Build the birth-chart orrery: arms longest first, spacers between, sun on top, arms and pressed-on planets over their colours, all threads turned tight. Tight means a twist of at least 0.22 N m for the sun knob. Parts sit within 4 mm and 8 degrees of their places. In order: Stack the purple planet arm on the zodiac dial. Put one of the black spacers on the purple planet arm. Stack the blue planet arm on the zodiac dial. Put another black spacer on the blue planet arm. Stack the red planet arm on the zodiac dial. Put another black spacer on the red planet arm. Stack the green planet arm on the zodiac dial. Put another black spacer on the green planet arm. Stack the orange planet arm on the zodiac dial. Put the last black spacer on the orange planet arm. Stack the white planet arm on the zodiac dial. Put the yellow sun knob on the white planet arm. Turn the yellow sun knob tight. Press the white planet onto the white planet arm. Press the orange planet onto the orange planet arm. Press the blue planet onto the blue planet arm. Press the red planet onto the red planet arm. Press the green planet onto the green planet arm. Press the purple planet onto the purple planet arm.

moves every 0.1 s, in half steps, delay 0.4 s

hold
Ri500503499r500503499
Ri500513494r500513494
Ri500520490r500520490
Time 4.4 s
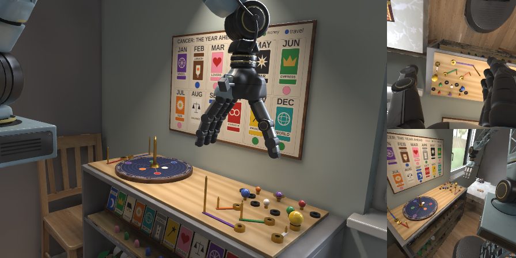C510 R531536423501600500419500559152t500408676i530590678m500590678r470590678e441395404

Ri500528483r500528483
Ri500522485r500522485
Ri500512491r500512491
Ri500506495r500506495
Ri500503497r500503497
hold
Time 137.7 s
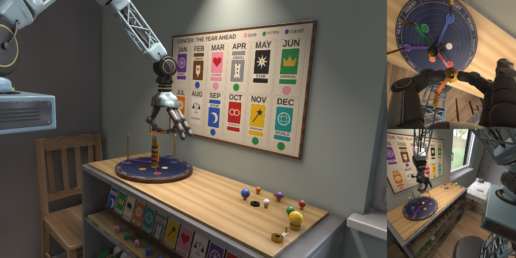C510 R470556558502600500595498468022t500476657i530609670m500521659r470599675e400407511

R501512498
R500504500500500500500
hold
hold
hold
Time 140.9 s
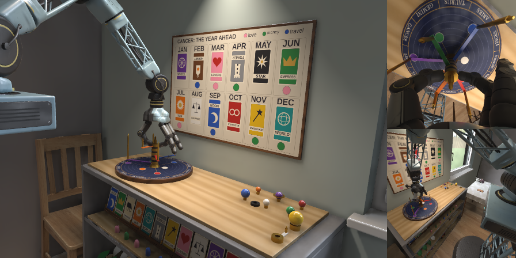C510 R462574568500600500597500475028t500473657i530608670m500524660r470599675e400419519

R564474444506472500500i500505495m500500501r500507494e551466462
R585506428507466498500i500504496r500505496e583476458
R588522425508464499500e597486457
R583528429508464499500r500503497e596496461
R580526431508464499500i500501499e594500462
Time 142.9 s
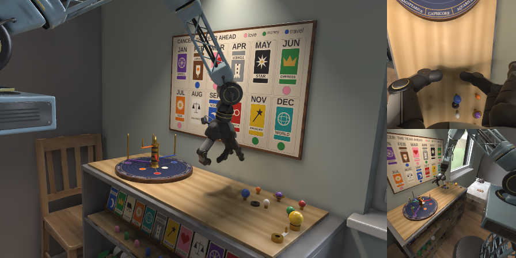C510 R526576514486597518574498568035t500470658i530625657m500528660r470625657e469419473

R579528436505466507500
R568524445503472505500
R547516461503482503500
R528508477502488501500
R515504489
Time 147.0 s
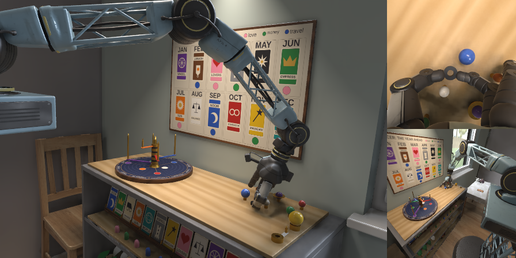C510 R560600486468594513526496596023t500474658i530617664m500520659r470621660e497460453

R500480500r500499500
R502488501t500502499i500501499m500496498r500501499
R501494498
hold
R500500500
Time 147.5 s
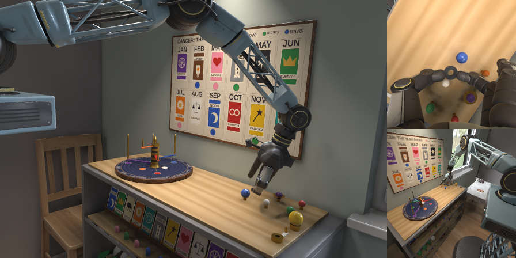C510 R560587486468594512526496596022t500475658i530609669m500520660r470608669e494450453

Ri500501499r500501499
R495498503500502500500
R476492519500508500500
R453484539500516500500
R429476561500524500500
R417470571500530500500
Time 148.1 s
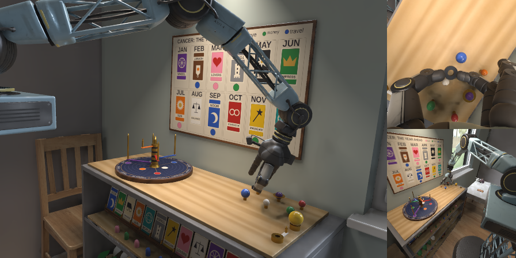C510 R560586486468594512526496596022t500475658i530609668m500520660r470609668e494449453

R411470573500532500500t500503499i500498502m500495498r500498502
R411470573500532500500i500496503m500494498r500496503
R411470573499532502500t500504499i500493504r500494504e446434538
R411470573499532502500m500493497r500492505e445438540
R411470573500530500500i500494503r500492504e443442535
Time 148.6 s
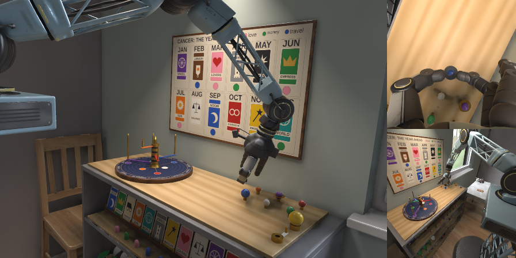C510 R545581498471594518544496590022t500475658i530610668m500520660r470610668e485434459

R412470575502530501500i500493504r500493504e443444530
R412470575502530501500i500493503r500495502
R412470575500532500500i500494503r500496502
R411472573500532500500
R411470573500532500500
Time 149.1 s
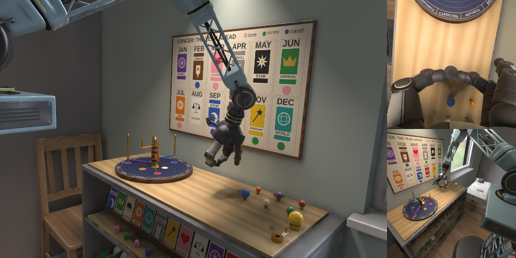C510 R522574517477594525567497574022t500475658i530602673m500520661r470600674e471418468

R411470573502530501500
R411470576502530501500
R412472575500530500500
R412472575500530500500
R409470575500532500500e413470543
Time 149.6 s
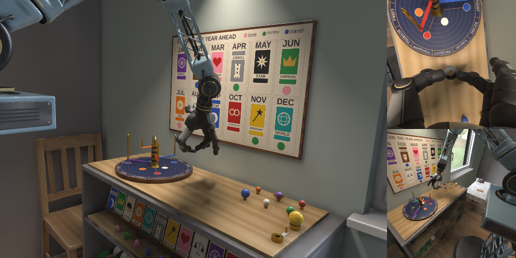C510 R502567534484594530584496554022t500475658i530595676m500520661r470596676e459408474

R411470573500532500500
R416472570500528500500
R428478562500524500500
R449486544500518500500
R467494529500512500500
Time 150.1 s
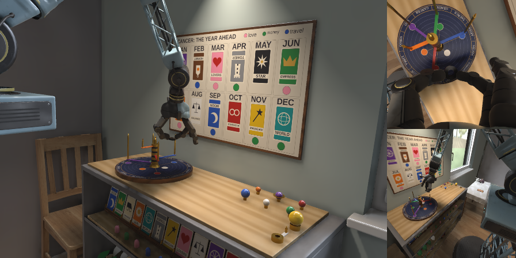C510 R479560553493594534596497529022t500475658i530595676m500520661r470596676e440399483

R483500514500506500500t500503499m500494497
R493504508i500502499r500502499
R497504503500502500500t500502499i500507497m500496498r500506497
Ri500510495r500509495
Ri500510494r500510495
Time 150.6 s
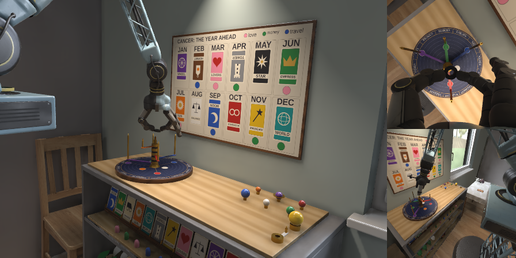C510 R463555567499594535599497510022t500475658i530595676m500520661r470595676e422395491

Ri500508495r500508495
hold
Ri500504498r500503498
hold
hold
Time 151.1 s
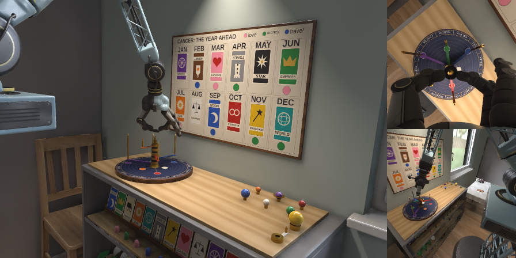C510 R462556568500594534600497508022t500475658i530605671m500520661r470605671e421396492

R498516496
R498532493
R500540494
R501534498
R500532500
R500532500
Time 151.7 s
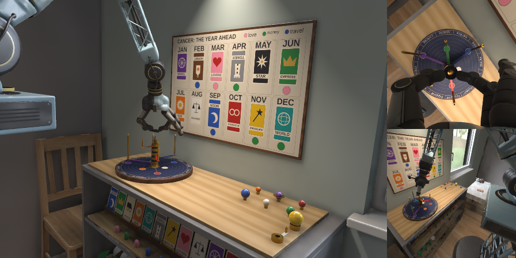C510 R462558568500594534600497508022t500475658i530610668m500520661r470609668e424397493

R500530500
R498526499
R500518500
R500510500
hold
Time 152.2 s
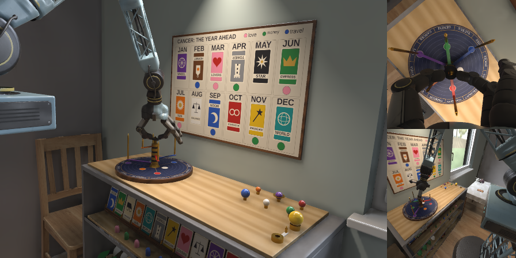C510 R462567567500594534600497508022t500475658i530610668m500520661r470609668e430402494

hold
Rt500501499m500498499
Rt500500501m500499500
Rt500499500m500501500
hold
